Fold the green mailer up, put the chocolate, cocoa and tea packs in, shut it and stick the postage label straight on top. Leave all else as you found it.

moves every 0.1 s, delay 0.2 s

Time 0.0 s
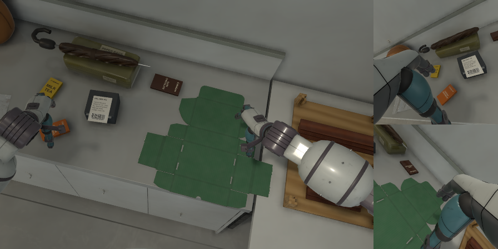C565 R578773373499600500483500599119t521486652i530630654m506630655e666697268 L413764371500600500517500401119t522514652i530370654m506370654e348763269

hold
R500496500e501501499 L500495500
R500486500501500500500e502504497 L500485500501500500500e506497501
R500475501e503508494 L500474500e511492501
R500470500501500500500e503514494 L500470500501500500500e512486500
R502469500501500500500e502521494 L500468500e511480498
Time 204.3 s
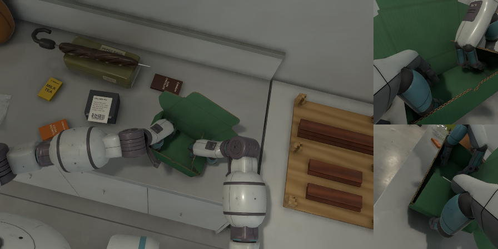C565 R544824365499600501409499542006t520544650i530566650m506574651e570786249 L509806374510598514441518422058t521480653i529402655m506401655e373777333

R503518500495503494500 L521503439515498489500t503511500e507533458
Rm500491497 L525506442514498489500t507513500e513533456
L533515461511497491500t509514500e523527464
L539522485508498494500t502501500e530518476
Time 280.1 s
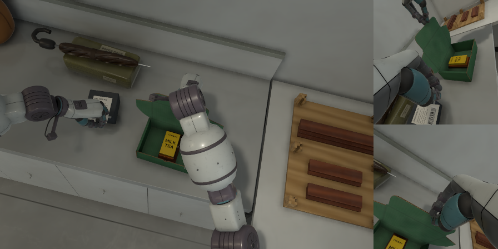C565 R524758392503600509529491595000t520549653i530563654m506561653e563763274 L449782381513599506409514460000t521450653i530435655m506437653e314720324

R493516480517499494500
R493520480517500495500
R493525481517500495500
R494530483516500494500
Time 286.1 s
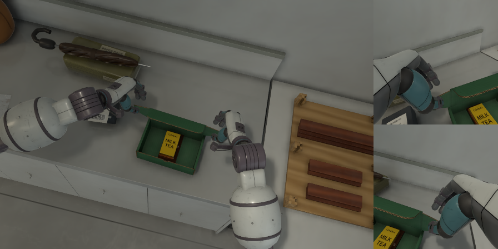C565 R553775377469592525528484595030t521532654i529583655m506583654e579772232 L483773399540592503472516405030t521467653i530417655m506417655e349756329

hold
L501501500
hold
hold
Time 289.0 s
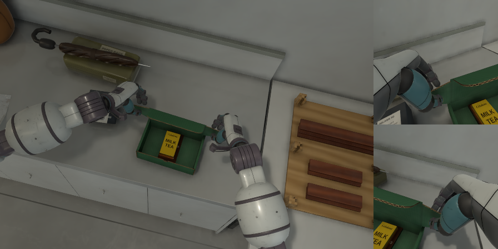C565 R555788380468592524528485595016t522541652i529577654m506579654e591758230 L484786402540592502472515405021t522462653i530421654m506421654e351759327

Rt500503500i500497500m500496500 Lt500494500i500506500m500505500
Rt500504500i500497500m500495500 Li500506500m500505500
Ri500496500m500496500 Lt500495500i500506500m500505500
Rt500503500m500495500 Lt500494500i500507500m500505500
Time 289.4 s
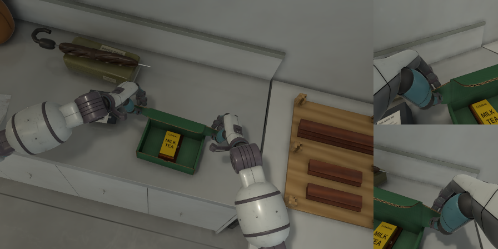C565 R555788380468592524528485595010t522543653i529574654m506574654e591758231 L485786402540592502472515405009t522456654i530428655m506427655e351759327

Rt500503500i500496500m500495500 Lt500499500m500505500
Rt500503500i500496500m500495500 Lt500494498i500505498m500502499
Rt499504500i500496500m500501500 Lt502480492i500512494m500505497
Rt500501500i501500500m500499500 Lt504467485i499519490m501508494
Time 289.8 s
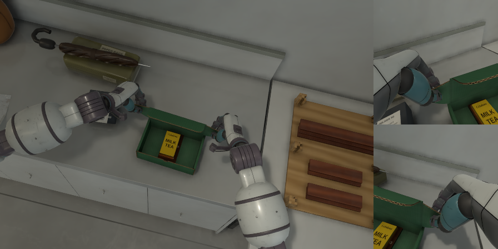C565 R555788380468592524528485595002t522547653i529570654m506569655e591758231 L485785402540592502472515405001t522454654i530434656m506432655e351759327

Rt501513495i500492496m500495497 Lt504464483i499522489m501510494
Rt503525489i500483492m500490495 Lt504466484m501511494
R499501499t504533484i499478490m501488494 L499500499501500500500i501523489
R497506492506500498500 L496505492507500498500m500511495
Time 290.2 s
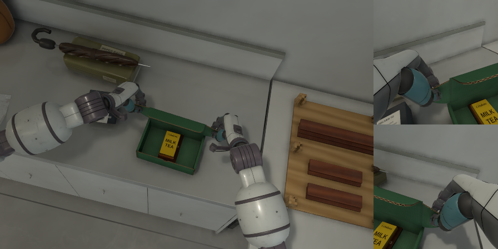C565 R555788380468592524528485595000t522549653i530568654m506568654e591758231 L485786402540592502472515405000t521451653i528434654m506432654e352760327

R495511483513500495500 L493510483513500495500
R492515476517500494500 L491514476516500495500
R492517476517500495500 L492517476517500495500
R493518480517500495500 L493518480517500495500
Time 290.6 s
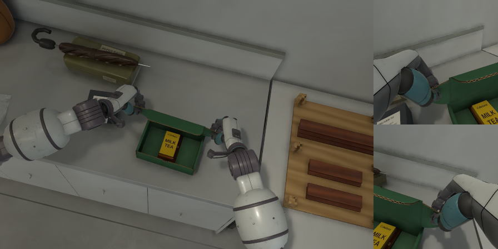C565 R554789376472589535527472592000t523551652i531568654m507568654e590762219 L483787398544589514473528408000t521451653i527434654m505433654e346766319

R493519483517500494500 L494520482517500494500
R493522482517500494500 L494523482517500494500e492533452
R493525482517500495500 L494526481517499495500e497536447
R494528484517500495500 L495528483517499495500
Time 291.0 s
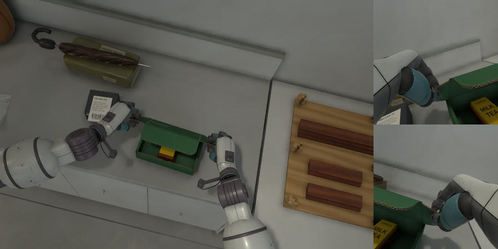C565 R551795367478579557525448582000t523550652i531567654m507567654e580774201 L481792389550579535475552418000t521451653i527434654m505433653e341779300

R495528487514500495500 L496529486514500495500
R499510498502500499500 L499511498503500499500
R503489511489500504500m500484493 L504490511489499503500
R507478521482500506500 L506479521482499506500i501522490m502516493
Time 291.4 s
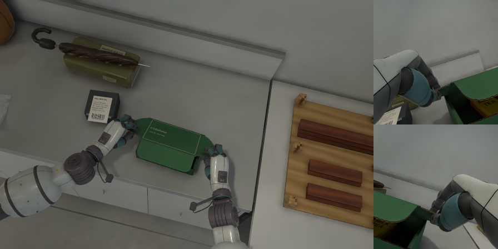C565 R549803361483566573520429568000t522550652i531566653m507572655e565786191 L479800383555566552479570432000t520451653i527435654m505429655e343791282

R507480522480500507500 L507480523480500507500
R507484520481500506500 L507484521480501507500e503457559
R507483519482500506500 L507483520481501507500e508460553
R507485521481500506500 L508485522482501507500i497520491m500512494e513464546
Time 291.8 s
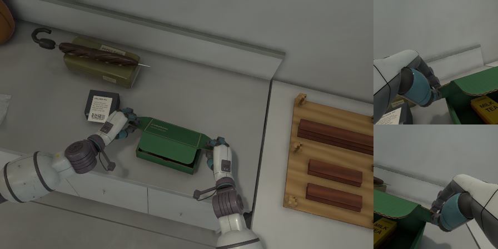C565 R551795368478580556525449582000t522550652i531566653m506569655e585770206 L481793390549579535476551418000t522451653i532435654m507432654e341775306

R508487522483501506500e520471543 L508487522483499505500e517470538
R505492513489507506500 L505492514488493501500
R501498502496514505500 L500498503493486498500i503522489
R499501495500518505500 L498501495496482497500
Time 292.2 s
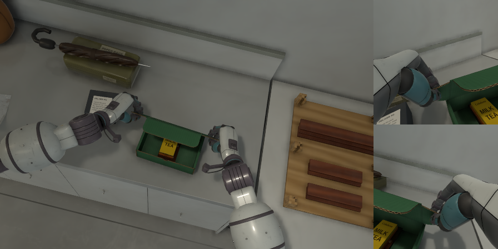C565 R554790376471589536530472591000t522550652i531566654m506568655e592759222 L484787398544589515475528407000t520451653i525435654m506432654e347764321

R499501494501519505500 L498501494497481496500
R499501496501519505500 L499502495497481495500
R498503496500518506500 L499503496497481495500t506466484i500520491
R497504494500518507500t505532485 L499504494496482496500e520518488
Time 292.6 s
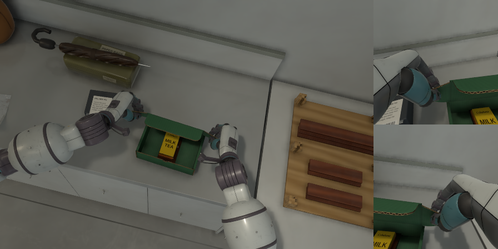C565 R553790375473587542554477581000t522550652i531566653m506569655e583771220 L483787397545587520500522403000t520451653i529435654m506432654e354774316

R497505494500518507500 L499505493496482495500e521517489
R497504494500518507500 L499505493496482495500i504521490e522518488
R496504494499518507500 L500505493495481494500e525518487
R496504495500519508500 L501505493495481494500
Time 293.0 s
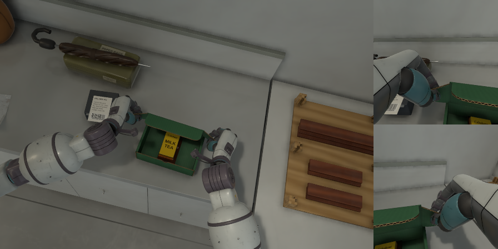C565 R552791373476584549574484565000t521550652i531565653m506570655e572781221 L483788394547584527526516405000t519451653i525435654m506431655e363781311

R495504496500518508500t506532485i498483492m501483492 L502505493496482494500
R494504495500518508500 L503505493496482494500
R494504496501518508500e472517511 L504505493496482494500
R494504497501518508500 L505504493496482493500t508465484i502520491m500514493
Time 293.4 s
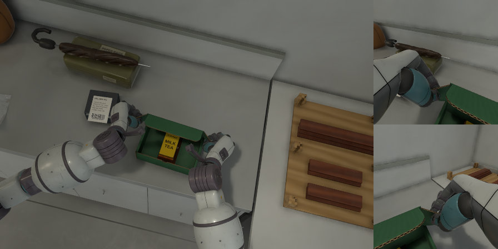C565 R550792371480581554590493544000t521549652i532565653m506570655e560790223 L483789391547581534551507414000t519451653i527436654m506431655e374788305

R493504498501518508500 L505504493496482493500e530511488
R491504498501517509500 L507504492496482492500e530510488
R489504499502516510500t507533485m500483491 L508504492496484492500i498518491
R488504500502511509500 L510504492496489492500
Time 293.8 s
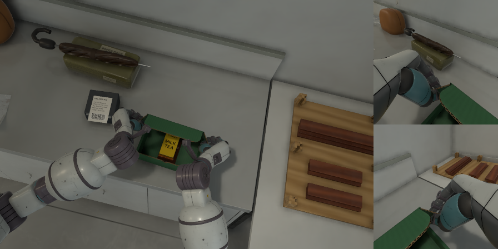C565 R547792369486578560598504519000t522549653i533564653m506570655e547796228 L485790389546578542571496430000t520451653i531436654m505431655e386793300

R487503501502505508500 L512503493497494493500
R486503503502502507500t507533484i496482491 L515502494498498493500
R485503505503500506500 L515503495499500493500
R488507501507499502500t505533484i496478490m503489494e492505486 L511507493504501494500i496523490m502509495
